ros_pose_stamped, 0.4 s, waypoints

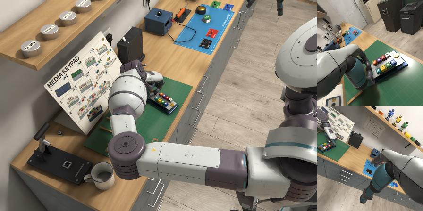R 326 -561 405, 0 0 -100, 100 -9 0, 119, tips 21 -14 152, 30 130 154, 6 130 155. L 688 -161 50, 0 0 -100, 24 97 0, 5, tips 24 -40 132, 28 -74 135, 9 -56 79. Camera 262 696 1097, 27 -58 -77, -90 -43 1
right_pose: {position: {x: 0.3262, y: -0.5610, z: 0.4049}, orientation: {x: 0.739, y: 0.674, z: 0.001, w: 0.000}}
right_gripper: {position: 0.1190}
right_thumb: {thumb_x: 0.0213, thumb_y: -0.0136, thumb_z: 0.1519}
right_index: {index_x: 0.0299, index_y: 0.1296, index_z: 0.1536}
right_middle: {middle_x: 0.0058, middle_y: 0.1303, middle_z: 0.1545}
left_pose: {position: {x: 0.6878, y: -0.1606, z: 0.0496}, orientation: {x: -0.120, y: -0.993, z: 0.000, w: 0.000}}
left_gripper: {position: 0.0045}
left_thumb: {thumb_x: 0.0243, thumb_y: -0.0397, thumb_z: 0.1324}
left_index: {index_x: 0.0275, index_y: -0.0738, index_z: 0.1350}
left_middle: {middle_x: 0.0087, middle_y: -0.0555, middle_z: 0.0786}

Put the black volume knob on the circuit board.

right_pose: {position: {x: 0.3267, y: -0.5612, z: 0.4048}, orientation: {x: 0.739, y: 0.674, z: 0.001, w: 0.000}}
right_thumb: {thumb_x: 0.0212, thumb_y: -0.0135, thumb_z: 0.1519}
right_index: {index_x: 0.0300, index_y: 0.1295, index_z: 0.1536}
left_pose: {position: {x: 0.6877, y: -0.1600, z: 0.0441}, orientation: {x: -0.120, y: -0.993, z: 0.000, w: 0.000}}
left_gripper: {position: 0.0000}
left_thumb: {thumb_x: 0.0254, thumb_y: -0.0466, thumb_z: 0.1296}
left_index: {index_x: 0.0286, index_y: -0.0659, index_z: 0.1314}
left_middle: {middle_x: 0.0087, middle_y: -0.0555, middle_z: 0.0785}
